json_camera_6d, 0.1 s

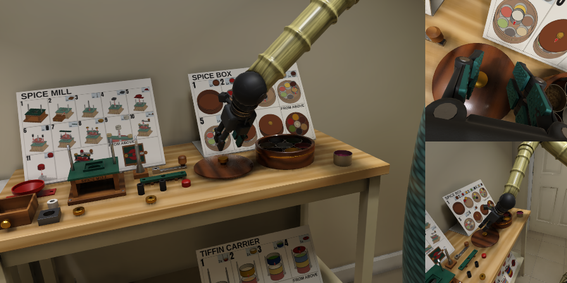R 48 -6 1081, -19 55 81, 92 -18 34, 49. Camera 426, -7 -95 -31
{"arm": {"position": [0.048, -0.006, 1.081], "rotation": [-0.329, -0.818, 0.471, 0.924, -0.177, 0.338], "gripper": 0.049}}

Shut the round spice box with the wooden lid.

{"arm": {"position": [0.027, 0.002, 1.078], "rotation": [-0.334, -0.817, 0.471, 0.919, -0.173, 0.354], "gripper": 0.049}}
